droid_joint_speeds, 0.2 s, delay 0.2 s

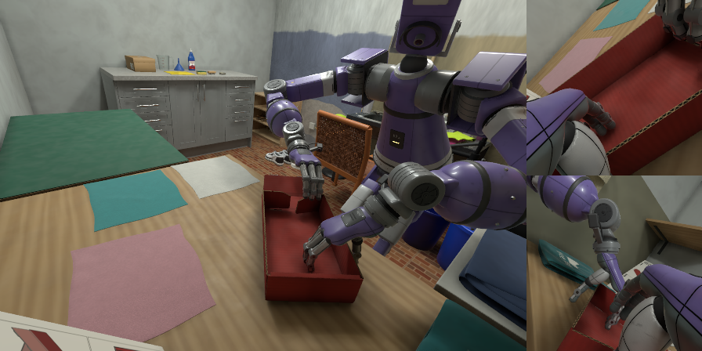R joints 99 46 -96 114 2 -11 69, 494 36 72, 28 51 -81, 40 71 58, 52, tips 17 14 124, 21 82 125, 4 82 125, -12 82 121. L joints 84 51 -61 98 64 -57 8, 567 185 19, -2 1 -100, -83 56 2, 85, tips 15 3 124, 21 -97 125, 4 -97 125, -13 -97 122. Torso joints 373. Base. Camera 936 391 406, -54 -70 -46, -81 58 8

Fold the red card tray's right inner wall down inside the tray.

[-0.07, 0.37, 0.06, 0.34, -0.09, -0.11, 0.06, 0.43, 0.000, 0.000, 0.000, 0.000, 0.000, 0.000, 0.000, 0.000, 0.000, 0.000, 0.000, 0.000, -0.01, 0.00, 0.00, 0.00, -0.01, 0.01, 0.00, 0.10, 0.000, 0.000, 0.000, 0.000, 0.000, 0.000, 0.000, 0.000, 0.000, 0.000, 0.000, 0.000, 0.004, 0.000, 0.000, 0.00]
